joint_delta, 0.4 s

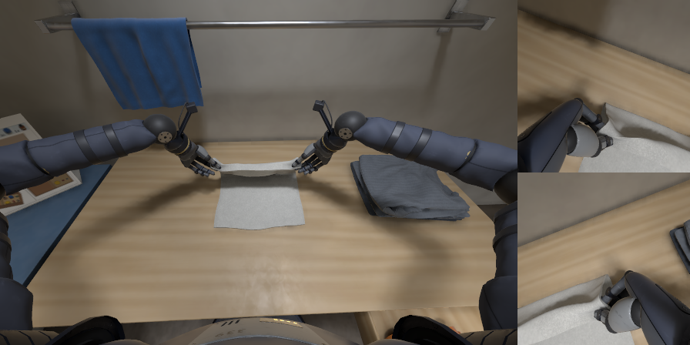R joints 86 50 -91 103 82 -63 109, 552 -134 949, -13 71 -70, 64 -48 -60, 0, tips 17 39 124, 22 51 126, 3 47 125, -12 47 121, -28 49 110. L joints 88 53 -94 106 82 -62 113, 545 149 949, -9 -71 -70, -61 -51 60, 0, tips 16 -40 125, 24 -52 126, 7 -49 126, -13 -47 122, -28 -49 109. Torso joints 682. Base. Head 0 49. Camera 128 0 1390, 66 0 -75, 0 -100 0

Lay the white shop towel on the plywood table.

R481526493544500493520500t503531484i496481491m502491494r500500500l500500500 L480519493546494494528500t503465482i496520491m498511493l500500500 B500500500
